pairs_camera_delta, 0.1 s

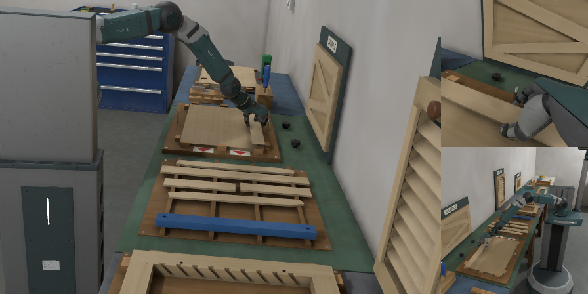R 137 -90 1909, -6 61 79, 100 9 1, 25, tips 15 19 124, 15 74 125, 6 45 62. Base. Camera 643, 8 -92 -37

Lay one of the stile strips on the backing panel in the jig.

position x=+0 y=+1 z=+3 rotation rx=+0.3 ry=-0.2 rz=+0.6 grip=-16 thumb thumb_x=+1 thumb_y=+12 thumb_z=-2 index index_x=+1 index_y=-12 index_z=-2 middle middle_x=+0 middle_y=+0 middle_z=+0 | base forward=+0 left=+0 turn_left=+0.0
